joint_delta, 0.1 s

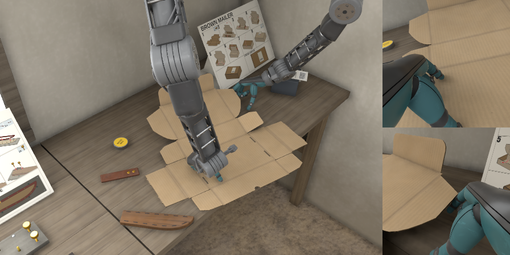R joints -22 28 -32 65 -44 30 78, 166 -165 29, -15 52 -84, 88 46 12, 50, tips 15 3 124, 15 91 125, 6 43 74, -10 40 66. L joints -47 11 -32 54 35 41 7, -87 137 12, 8 -36 -93, -98 -21 0, 73, tips 19 13 123, 17 -106 124, 6 -43 74, -10 -40 66. Torso joints 693. Base. Camera -852 626 966, 67 -37 -65, -48 -88 1

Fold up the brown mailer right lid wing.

R489523464567486441543501t500500500i500500500r500500500 L520489495463497513508498t495498500i498500500m500500500r499500500 T498 B500500500
